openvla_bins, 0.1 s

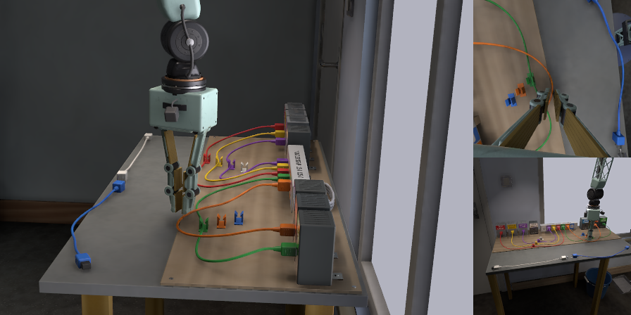R -115 92 1460, -3 96 27, -93 -13 35, 12. Base. Camera 1330, 3 -96 -27

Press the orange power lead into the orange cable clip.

128 132 129 128 128 128 18 128 128 128
